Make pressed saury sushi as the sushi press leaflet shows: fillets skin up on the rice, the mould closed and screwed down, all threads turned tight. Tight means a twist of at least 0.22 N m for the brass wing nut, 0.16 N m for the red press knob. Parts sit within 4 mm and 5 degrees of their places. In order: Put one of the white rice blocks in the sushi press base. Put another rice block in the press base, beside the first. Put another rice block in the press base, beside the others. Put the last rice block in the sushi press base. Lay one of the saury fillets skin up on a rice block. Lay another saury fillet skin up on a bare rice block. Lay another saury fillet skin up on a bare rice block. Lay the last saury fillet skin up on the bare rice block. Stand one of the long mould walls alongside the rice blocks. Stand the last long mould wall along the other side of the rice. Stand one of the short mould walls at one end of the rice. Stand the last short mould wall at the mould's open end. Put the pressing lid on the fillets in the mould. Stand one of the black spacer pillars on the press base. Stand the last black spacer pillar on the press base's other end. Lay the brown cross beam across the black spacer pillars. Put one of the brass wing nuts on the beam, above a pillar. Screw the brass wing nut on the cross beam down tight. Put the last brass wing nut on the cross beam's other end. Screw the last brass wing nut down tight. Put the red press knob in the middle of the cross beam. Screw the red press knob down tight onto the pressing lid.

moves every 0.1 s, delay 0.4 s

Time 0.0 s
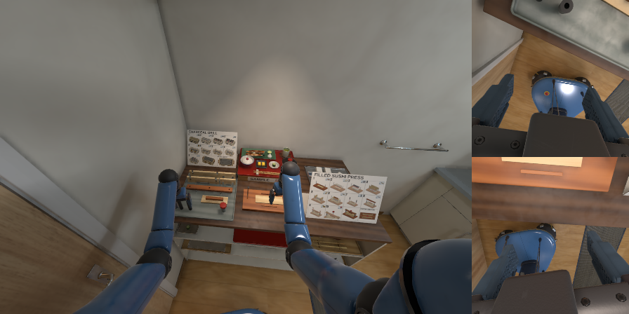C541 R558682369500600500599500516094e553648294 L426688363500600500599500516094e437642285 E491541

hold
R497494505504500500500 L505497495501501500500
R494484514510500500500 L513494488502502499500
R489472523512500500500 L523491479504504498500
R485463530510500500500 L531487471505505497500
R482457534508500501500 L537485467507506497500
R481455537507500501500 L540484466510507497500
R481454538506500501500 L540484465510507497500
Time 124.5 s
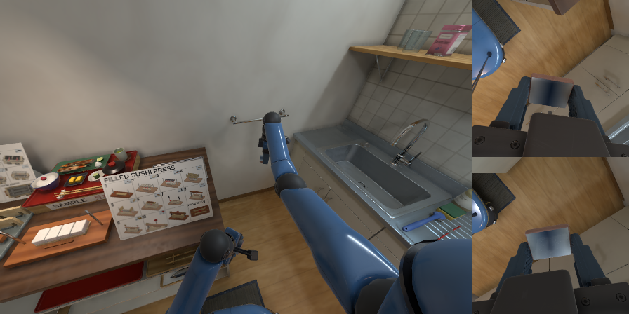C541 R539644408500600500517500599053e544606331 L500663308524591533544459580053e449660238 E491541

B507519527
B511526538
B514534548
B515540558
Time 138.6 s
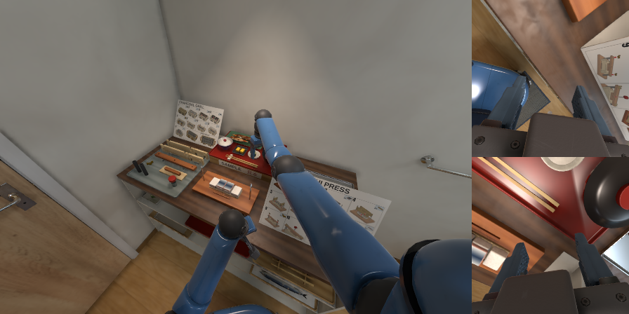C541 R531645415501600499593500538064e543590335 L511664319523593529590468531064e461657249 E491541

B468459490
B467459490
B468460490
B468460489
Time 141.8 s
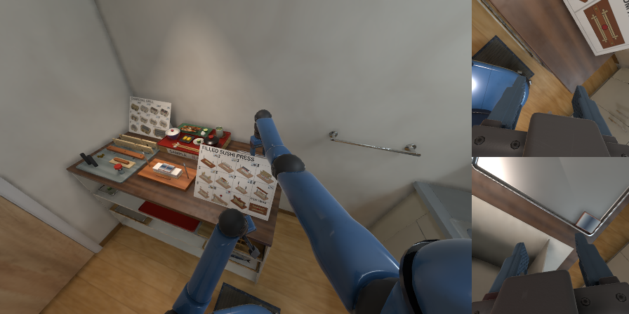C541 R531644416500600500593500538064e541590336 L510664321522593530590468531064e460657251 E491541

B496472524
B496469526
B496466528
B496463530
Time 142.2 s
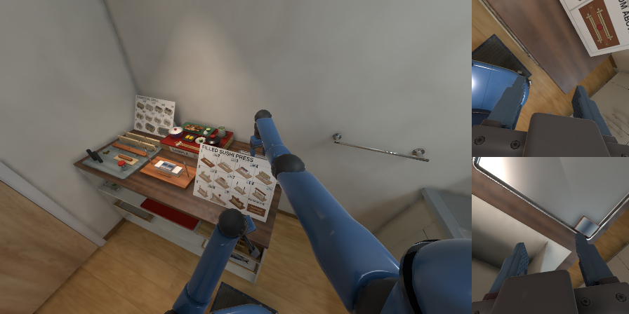C541 R530645416500600499593500538064e540589336 L509664320522593529590469531064e459657251 E491541

B496460532
B496458534
B496456537
B496454539
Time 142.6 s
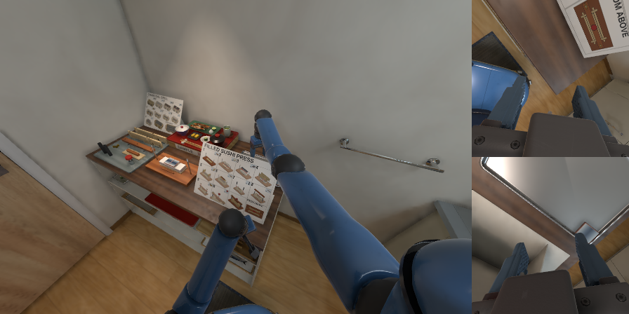C541 R531645416500600500593500538064e541590336 L510664321522593530590469531064e459657251 E491541

B496452540
B496450542
B496449544
B495447545
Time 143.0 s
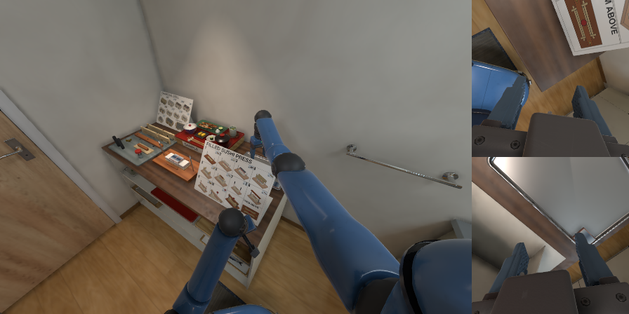C540 R530644417500600500593500538064e539588340 L509664323522593530590469531064e458657254 E491541

B495445545
B494444546
B494443547
B495441548
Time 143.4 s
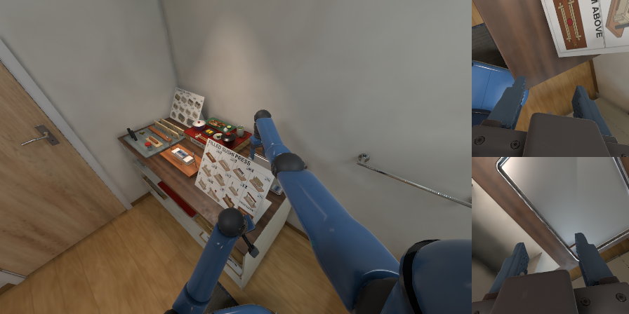C541 R529645416500600500593500538064e538588337 L508664321522593530590469531064e457657252 E491541

B495440549
B494440550
B494440550
B495440550
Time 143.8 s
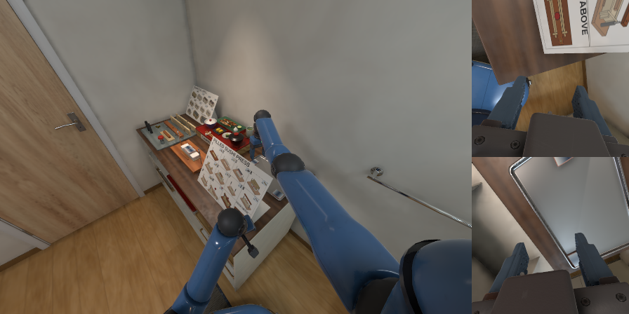C541 R529645416500600500593500538064e539589337 L508664321522593530590469531064e457657252 E491541

B495440550
B495439550
B495439550
B495440549
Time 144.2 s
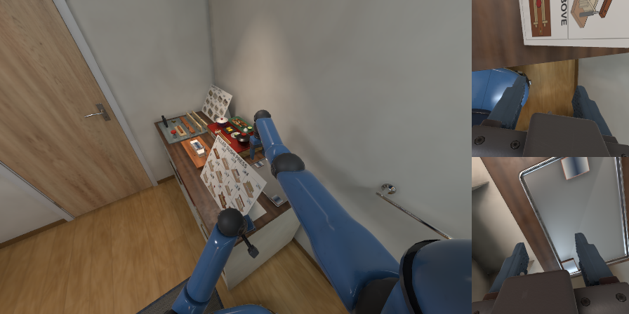C541 R529644416500600500593500538064e538589338 L508664322522593530590469531064e457657252 E491541

B495441548
B495442549
B495442548
B495443547
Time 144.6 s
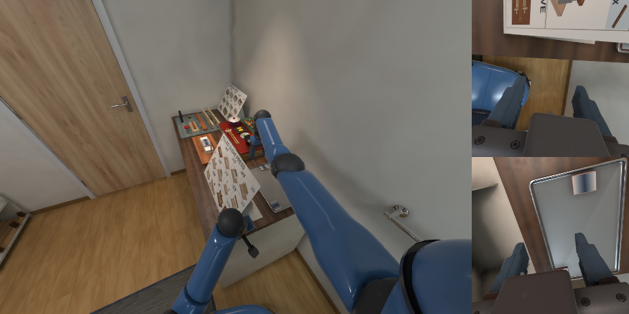C541 R530644416500600500593500538064e540589337 L509664321522593530590469531064e458657252 E491541

B495445546
B495447545
B495448543
B495449542
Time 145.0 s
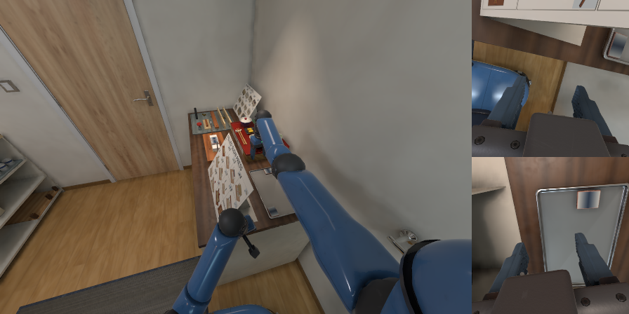C541 R530645416500600500593500538064e540589337 L509664321522593530590469531064e458657252 E491541

B495451541
B495454539
B495456537
B496458534
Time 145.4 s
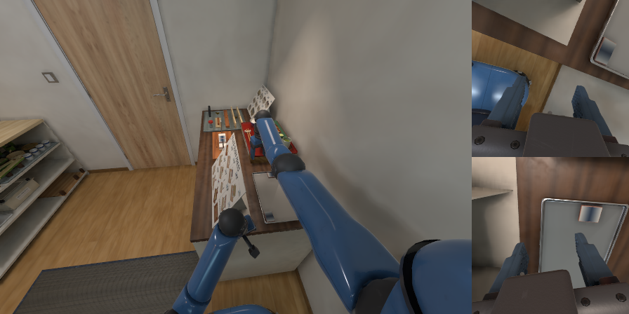C541 R530645416500600499593500538064e540589337 L509664321522593530590469531064e459657252 E491541

B496460533
R500500500 B496462531
B496465529
B496468526
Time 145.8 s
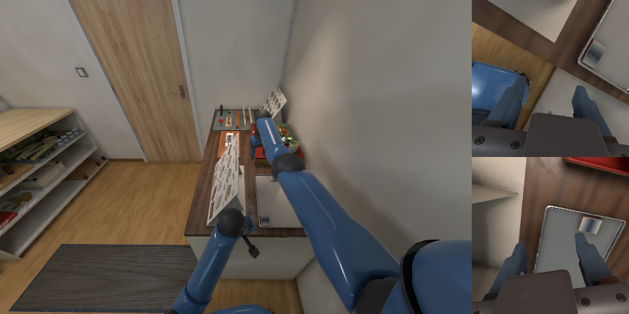C541 R530645416500600500593500538064e540589337 L509664321522593530590469531064e458657252 E491541

B497471524
B497474522
B497477520
B498480517
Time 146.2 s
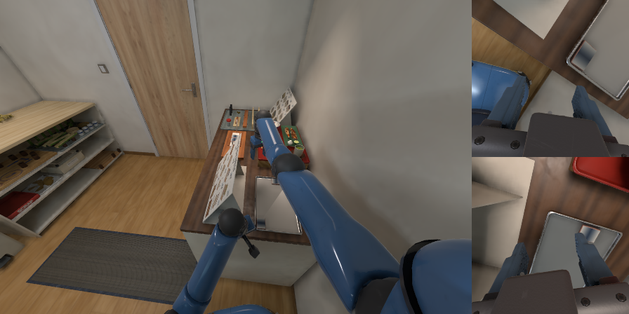C541 R530645416500600499593500538064e540589337 L509664321522593530590469531064e458657252 E491541

B498483514
B498486511
B498489509
B499492507
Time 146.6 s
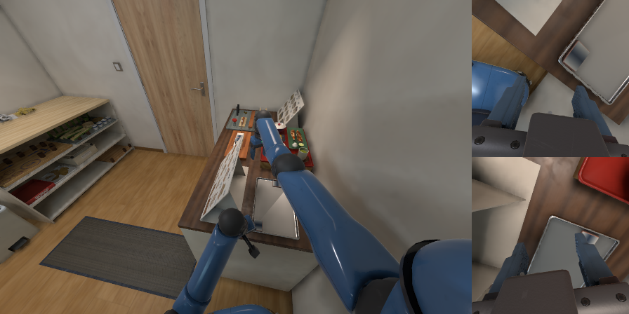C541 R530645416500600499593500538064e540589337 L509664321522593530590469531064e459657252 E491541

B500496504
hold
hold
hold
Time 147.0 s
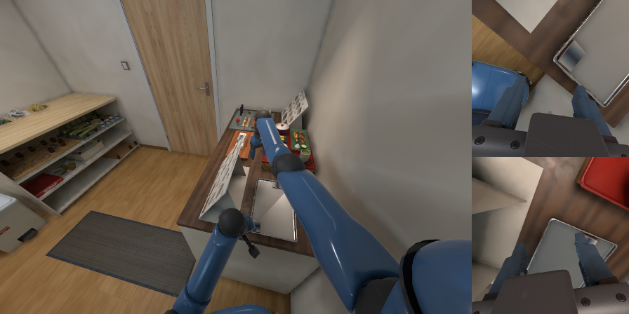C541 R530645416500600499593500538064e540589337 L509664321522593530590469531064e458657252 E491541

hold
hold
L505505503503505503460
L509511508507510507460
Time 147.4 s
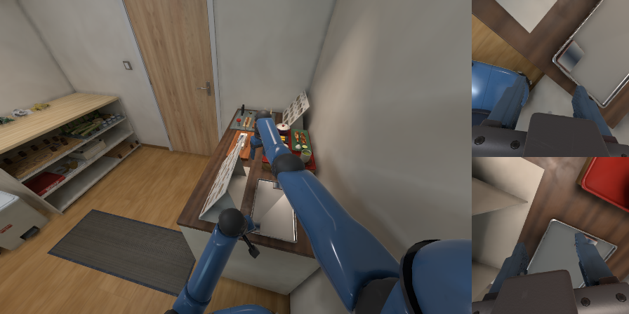C541 R530645416500600499593500538064e540589337 L509664321522593530590469531064e459657252 E491541

L513517512511514511460
L517520514513518514466
L519521515514520514500
L519520515514519514500
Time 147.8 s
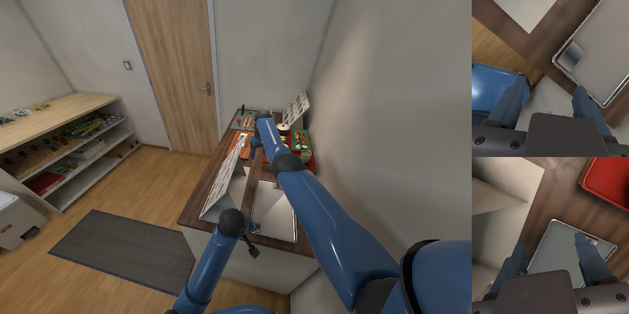C541 R530645416500600500593500538064e540589337 L510665322521593531591470528064e459657252 E491541

L515517512511516511500
L510512508508511508500
L505506504505506504500
hold
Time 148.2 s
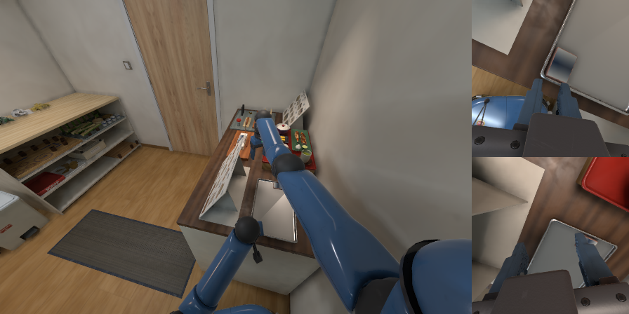C541 R530645416500600500593500538064e540589337 L517673328513589543599486499022e461657250 E491541

hold
hold
hold
hold
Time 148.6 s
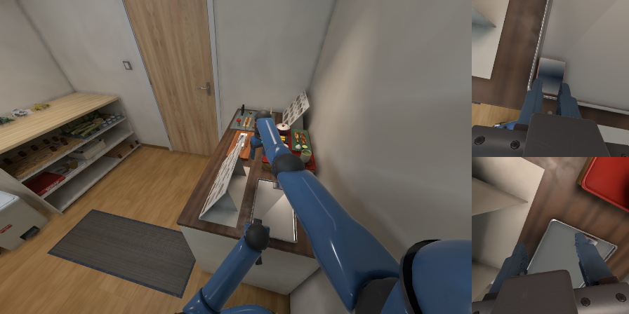C541 R530645416500600500593500538064e540589337 L522679332510585552598500480022e462657249 E491541

L500499501
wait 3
L500504499
L501508499
L501508500
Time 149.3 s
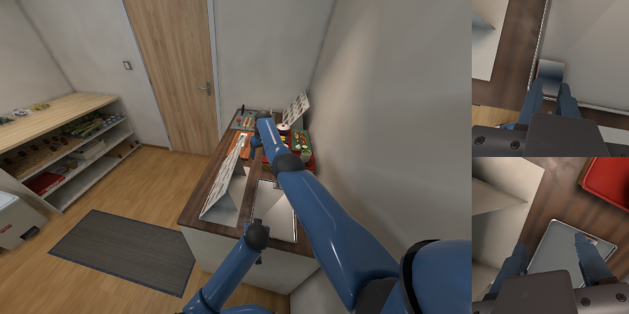C541 R530645416500600500593500538064e540589337 L522679332511585552598500480022e462657249 E491541

L500506500
L500505500
L500504501
L500502501
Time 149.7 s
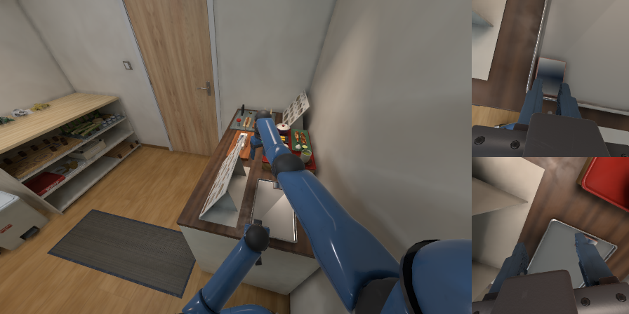C541 R530645416500600500593500538064e540589337 L522681332510585552598500480022e462657249 E491541

L500502502
L500502504
L501503505
hold
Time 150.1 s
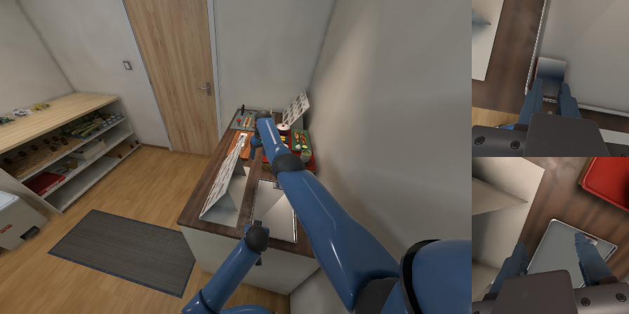C541 R530645416500600500593500538064e540589337 L522683332511585552598500480022e462657249 E491541

L500502501
hold
hold
L500501503
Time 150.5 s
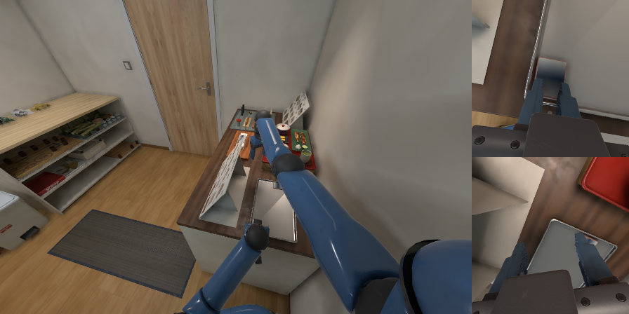C541 R530645416500600500593500538064e540589337 L523683334511585552598500480022e462657249 E491541

L500501505
L501501507
L501501507
L501501506
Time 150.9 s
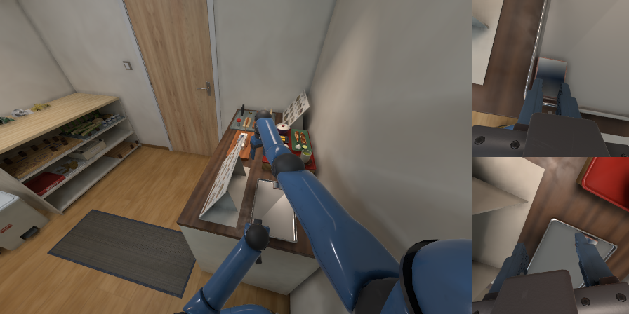C541 R530645416500600500593500538064e540589337 L523683334511585552598500480022e462657250 E491541

L501501506
L501497504
L500493501499499500540
L499488500498495499540
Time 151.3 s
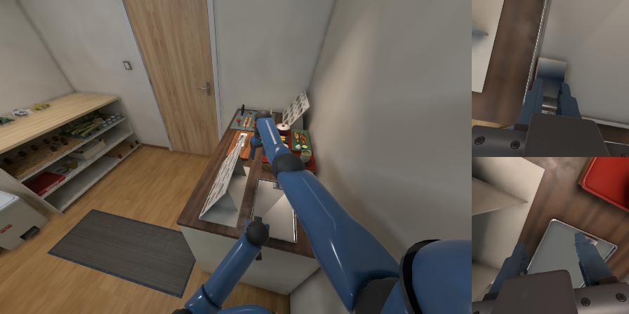C541 R530645416500600500593500538064e540589337 L523683337511585552598500480022e463656251 E491541

L499485501497490498540
L500491502494481496540
L499499503490472494535
L499503504489466492500
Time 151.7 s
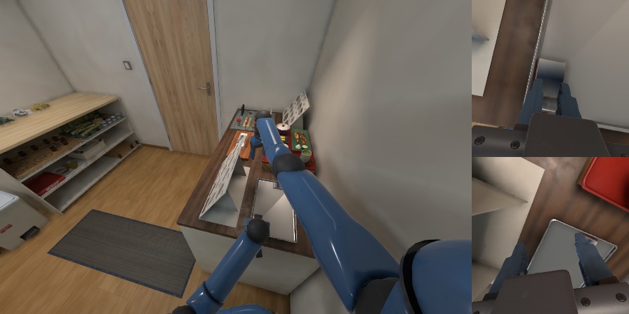C541 R530645416500600499593500538064e540589337 L523681338510585551598500482022e464655253 E491541

L499503504488464492500
L499503503488464492500
L500502502488464492500
L501503502488465492500
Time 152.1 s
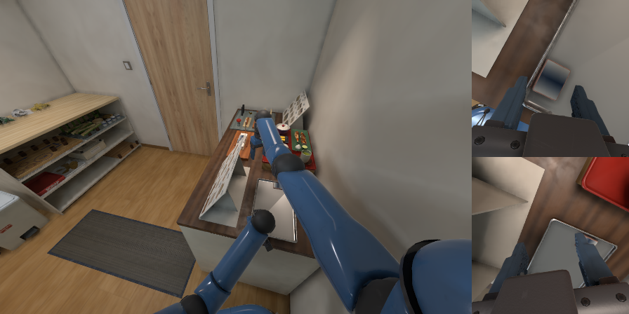C541 R530645416500600500593500538064e540589337 L523678339500590543598492516066e470652258 E491541

L501502503488465492500
L501502502488466492500
L501502502490469493500
L502501502492475495500
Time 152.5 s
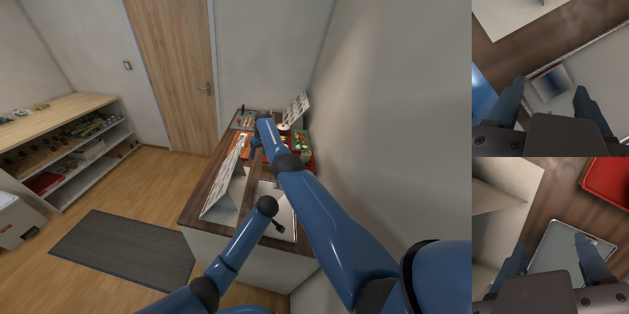C541 R530645416500600500593500538064e540589337 L523680340493597523573489567066e476647268 E491541

L502500502494482496500
L501500500497491497500
hold
L500500500500500500500
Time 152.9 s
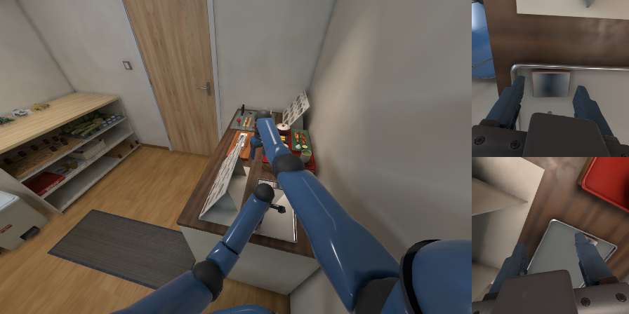C541 R530645416500600500593500538064e540589337 L523681342497600504531497595066e478641276 E491541

L500500500
L500501500
L500506500
L500511500
L500512499
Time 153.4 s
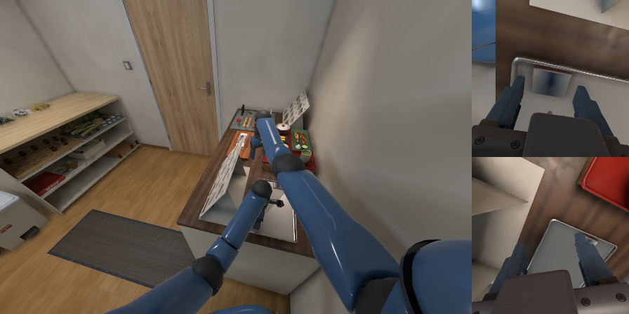C541 R530645416500600500593500538064e540589337 L524681342500600500519500598066e478639279 E491541

L500510499501500500500
hold
L500501500
hold
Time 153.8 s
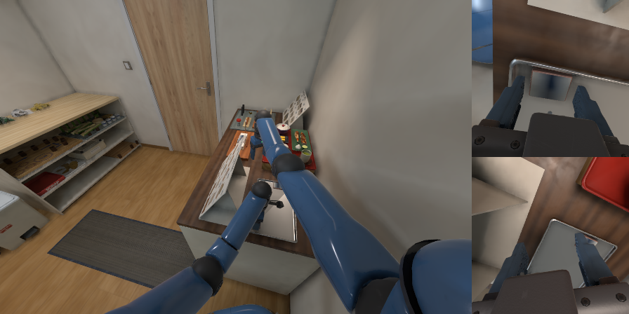C541 R530645416500600500593500538064e540589337 L524684342500600500520500598066e478640278 E491541

L499500500500500500486
hold
hold
hold
hold
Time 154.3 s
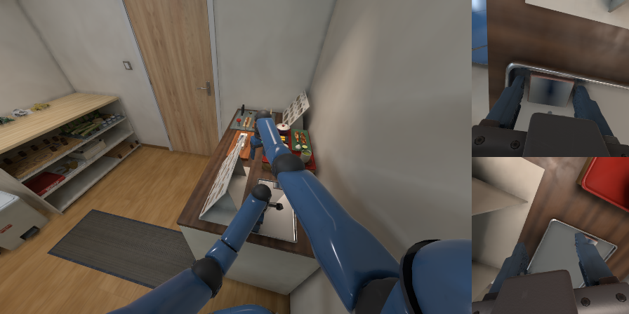C541 R530645416500600500593500538064e540589337 L524686342500600500520500598066e478640278 E491541

hold
hold
hold
L500489499
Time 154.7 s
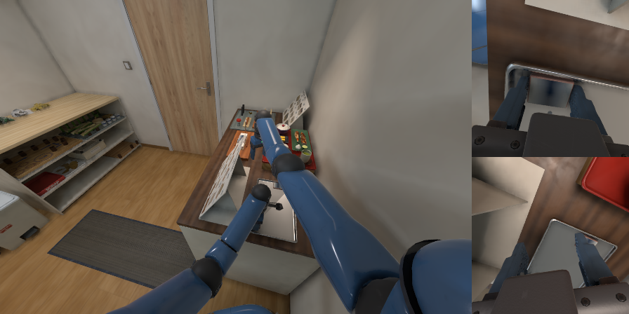C541 R530645416500600500593500538064e540589337 L524687342500600500520500598054e478640278 E491541

L499478496501501499500
L493473486506505497500
R501501499500501500503 L485472475511508494500
R507508494500505500500 L481470468514510492500
R515517489500509500500 L480470465515511491500
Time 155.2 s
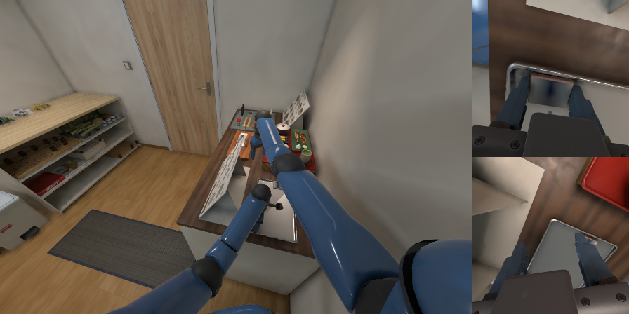C541 R530645416500600499593500538064e540589337 L524685342500600500520500598053e478640278 E491541

R525529484500514500500 L481472466514510492500
R533537481500518500500 L483476469513509493500
R536543479500520500500 L488487477509507495500
R536543478500521500500 L492499486504505498500
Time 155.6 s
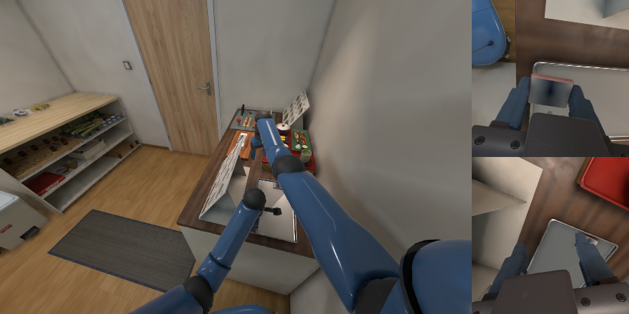C541 R532646415500600499594500534067e541592336 L518672332509598515529483594053e470649266 E491541

R535541479500521500500 L496502494
R533539480500519500500 L499501498
R526531484500515500500
R519521489500510500500
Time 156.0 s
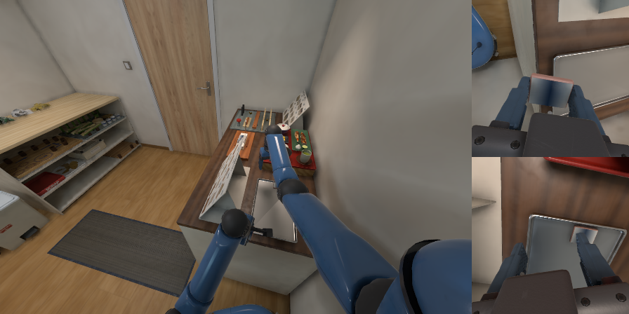C541 R545662407500600500600500509067e548613328 L511662319523592531538462584053e459657251 E491541

R510510494500505499500
R502503498500502499500
hold
hold
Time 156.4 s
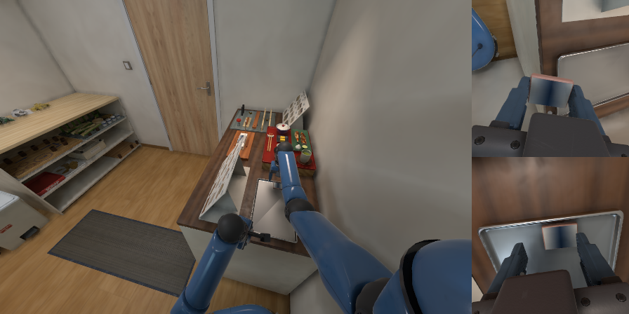C541 R559679399499600500598501481067e555626319 L510663318524592531540462583053e457657249 E491541

hold
hold
R500500500
hold
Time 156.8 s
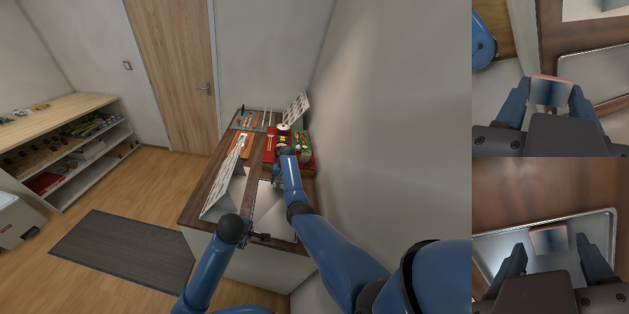C541 R562681397500600500597500476067e556628318 L510663318524592531540462583053e458657249 E491541

hold
R500505500
R500511500
R500512500
R499510500501500500500
hold
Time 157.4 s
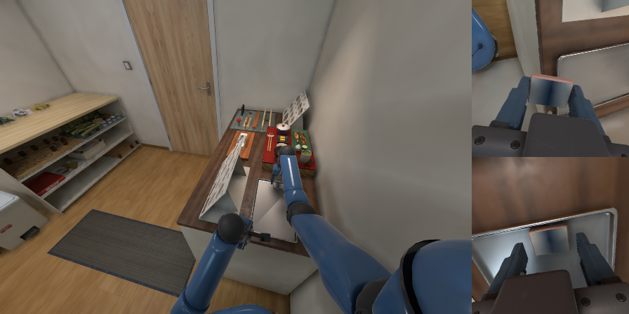C541 R561681397500600500597500476067e556628318 L510663318524592531540462583053e458657249 E491541

R500501499
hold
R500500500500500500485
hold
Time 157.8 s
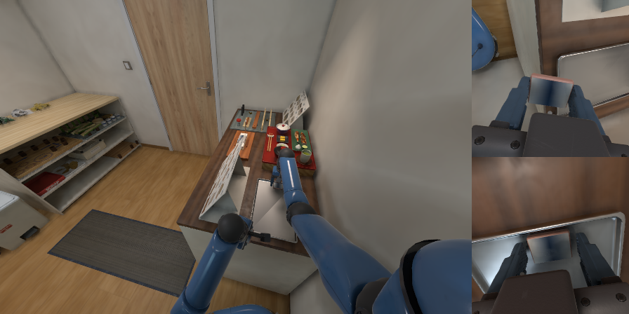C541 R561686397500600500597500476067e556628318 L510663318524592531540462583053e458657249 E491541

hold
hold
hold
hold
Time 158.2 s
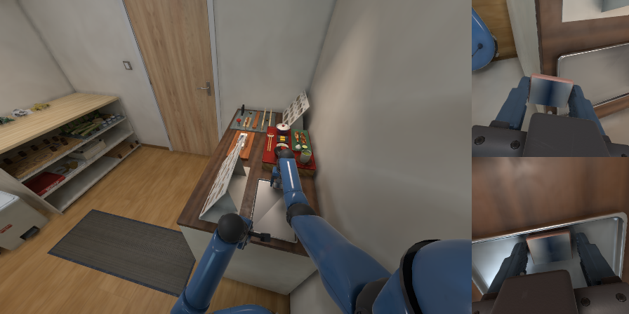C541 R561687398500600500597500476067e556629317 L510663318524592531540462583053e458657249 E491541

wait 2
R499487500500499500500
R498472502500497500500
R491460507500491500500
R484452512500485500500
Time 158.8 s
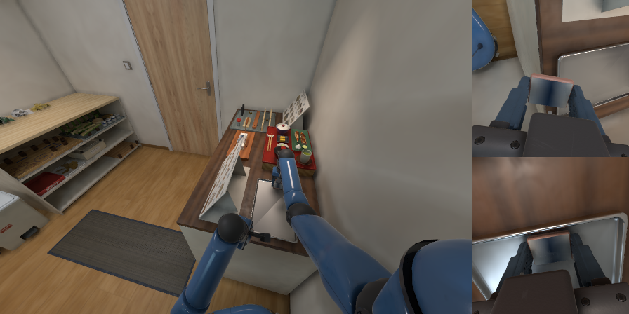C541 R561687398500600500597500476053e556629317 L510663318524592531540462583053e458657249 E491541

R481446516500482500500
R480446517499481500500
R480448517499481500500
R482452515500483500500
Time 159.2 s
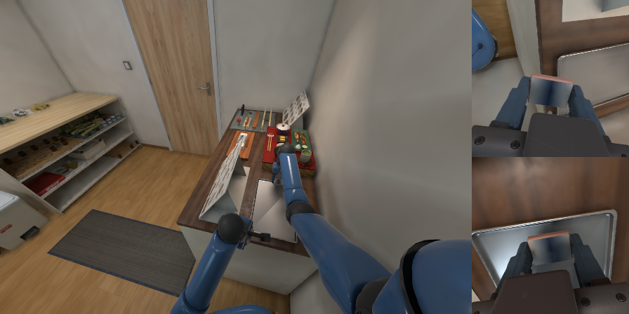C541 R559676399500600501598500483053e555626319 L510663318524592531540462583053e457657249 E491541

R486468511500487500500
R491485507500491500500
R496495504
hold
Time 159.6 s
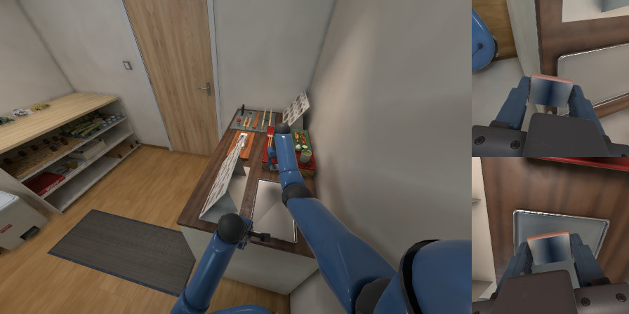C541 R551652406500600500599500511053e551613329 L510663318524592531540462583053e458657249 E491541

R500500500500500500500
hold
hold
B500503498
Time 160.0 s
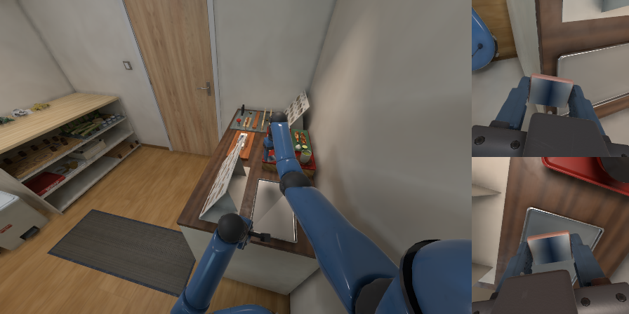C541 R547643410500600500597500525053e549605333 L510663318524592531540462583053e458657249 E491541

B501507495
B502512491
B503516487
B503521483
B504526479
